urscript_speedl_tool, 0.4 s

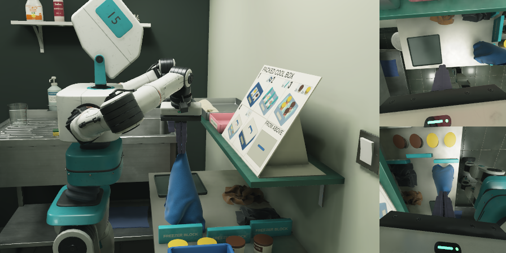R -22 364 1162, 2 97 25, -100 1 3, 2. L -70 363 1434, 7 100 1, 23 0 -97, 0. Base. Camera 673, 0 24 97, 100 -1 0

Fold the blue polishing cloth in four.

speedl(in_tool([0.000, 0.000, 0.000, 0.00, 0.00, 0.00]), a=5) # right
rq_move(255) # right
speedl(in_tool([0.000, 0.000, 0.000, 0.00, 0.00, 0.00]), a=5) # left
rq_move(247) # left
set_base([0.000, 0.000, 0.000])
